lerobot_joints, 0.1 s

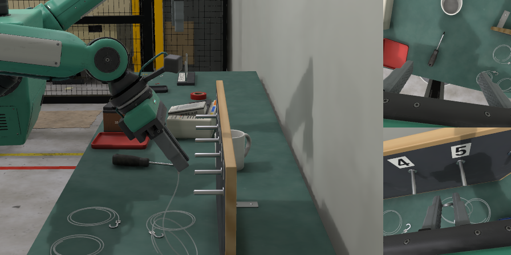R joints 39 117 -43 116 -80 47 -163, 462 -602 230, 56 -5 -82, -10 -99 -1, 19. L joints 124 15 -91 89 -57 98 -104, 501 -17 388, 0 0 -100, 0 -100 0, 110. Torso joints 607. Camera 392 -1612 576, 8 96 -27, 100 -9 -1
{"right_j1.pos": 38.7, "right_j2.pos": 117.1, "right_j3.pos": -42.6, "right_j4.pos": 115.8, "right_j5.pos": -80.1, "right_j6.pos": 46.7, "right_j7.pos": -163.5, "right_grip.pos": 17, "left_j1.pos": 124.1, "left_j2.pos": 15.3, "left_j3.pos": -91.0, "left_j4.pos": 89.4, "left_j5.pos": -57.0, "left_j6.pos": 97.9, "left_j7.pos": -103.8, "left_grip.pos": 100, "t1.pos": 606.9}

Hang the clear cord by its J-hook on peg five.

{"right_j1.pos": 39.7, "right_j2.pos": 117.0, "right_j3.pos": -44.3, "right_j4.pos": 112.6, "right_j5.pos": -77.9, "right_j6.pos": 47.0, "right_j7.pos": -167.9, "right_grip.pos": 13, "left_j1.pos": 124.1, "left_j2.pos": 15.3, "left_j3.pos": -91.0, "left_j4.pos": 89.4, "left_j5.pos": -57.1, "left_j6.pos": 97.9, "left_j7.pos": -103.8, "left_grip.pos": 100, "t1.pos": 606.9}
